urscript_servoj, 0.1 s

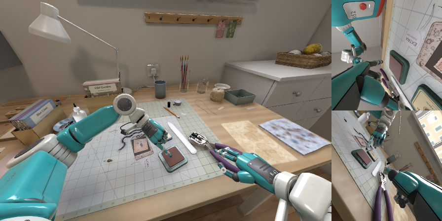R joints 70 47 -54 134 -123 60 -156, 345 -12 70, 24 26 -93, 53 77 35, 16, tips 37 54 56, 15 84 75, 3 75 82, -5 21 46, -12 22 48. L joints 45 66 -21 108 113 -77 -103, 356 180 49, 55 -27 -79, 48 88 3, 63, tips 10 15 78, 16 -85 74, 4 -30 41, -6 -28 37, -14 -28 34. Torso joints 172. Camera 150 47 330, 72 43 -55, 52 -86 0
servoj([1.2133, 0.8138, -0.9395, 2.3338, -2.1467, 1.0547, -2.7176]) # right
rq_move(191) # right
set_thumb([0.037, 0.054, 0.056]) # right
set_index([0.015, 0.084, 0.075]) # right
set_middle([0.003, 0.075, 0.082]) # right
set_ring([-0.005, 0.021, 0.046]) # right
set_little([-0.012, 0.022, 0.048]) # right
servoj([0.7914, 1.1590, -0.3731, 1.8842, 1.9763, -1.3482, -1.7987]) # left
rq_move(3) # left
set_thumb([0.010, 0.015, 0.078]) # left
set_index([0.016, -0.085, 0.074]) # left
set_middle([0.004, -0.030, 0.041]) # left
set_ring([-0.006, -0.028, 0.037]) # left
set_little([-0.014, -0.028, 0.034]) # left
set_torso([0.172])

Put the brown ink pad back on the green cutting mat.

servoj([1.2626, 0.8957, -0.8820, 2.2525, -1.9430, 1.0271, -2.8176]) # right
set_thumb([0.038, 0.054, 0.055]) # right
set_index([0.015, 0.084, 0.074]) # right
set_ring([-0.006, 0.021, 0.049]) # right
set_little([-0.011, 0.022, 0.045]) # right
servoj([0.7027, 1.2005, -0.3577, 2.0868, 1.9395, -1.2132, -1.6729]) # left
rq_move(5) # left
set_thumb([0.010, 0.016, 0.079]) # left
